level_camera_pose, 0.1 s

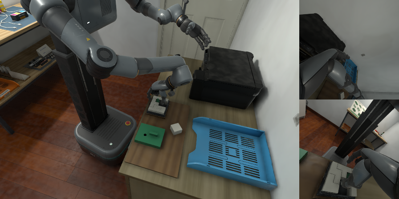R 62 646 645, -2 100 0, -85 -2 53, 36, tips 17 11 124, 27 82 125, 6 44 75, -13 41 66. L 245 363 787, -3 10 -99, -91 -41 -1, 96, tips 17 13 122, 29 -106 123, 6 -107 125, -18 -107 121. Base. Camera 718, 3 71 71, 100 -4 0
R516662411498600500415498553036t500500500i500500500m500500500r500500500 L561591447497510401409459499096t500500500i500500500m500500500r500500500 B500500500

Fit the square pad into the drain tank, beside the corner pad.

R519657405498600501433498574036r500500499
